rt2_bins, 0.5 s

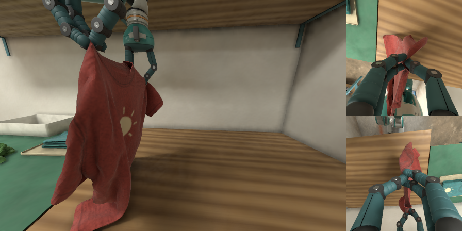R 345 195 353, 0 0 -100, -17 98 0, 0, tips 0 -2 141, 12 6 145, -12 -1 142. L 536 242 306, -1 0 -100, 39 -92 0, 0, tips 0 9 144, 12 -3 146, -12 -3 146. Base. Head 18 14. Camera 198 28 288, 92 29 -25, 30 -95 0

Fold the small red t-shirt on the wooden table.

0 134 97 104 128 128 121 255 128 128 128 128 128 128 128 128 128 133 101 104 128 128 150 255 128 128 128 128 128 128 128 128 128 128 128 128 128 128
